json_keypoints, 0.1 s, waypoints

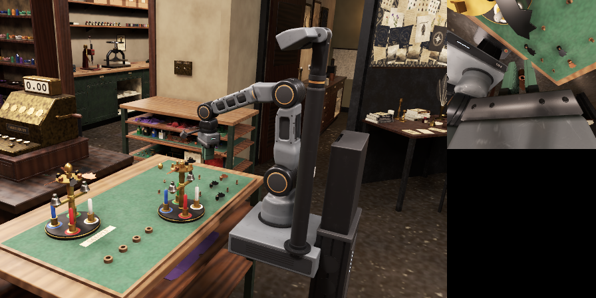R 386 -21 229, -1 -2 -100, 80 -60 1, 13. Base. Camera -301 1276 731, 41 -86 -30, -90 -44 4
{"arm": {"points": [387.0, -18.6, 349.1, 373.0, -10.6, 229.0, 399.7, -30.8, 229.2]}, "base": [0.0, 0.0, 0.000]}

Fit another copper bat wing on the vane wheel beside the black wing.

{"arm": {"points": [393.1, 7.7, 358.9, 384.6, 14.0, 238.9, 399.2, -0.3, 238.9]}, "base": [-0.2, 0.0, -0.001]}
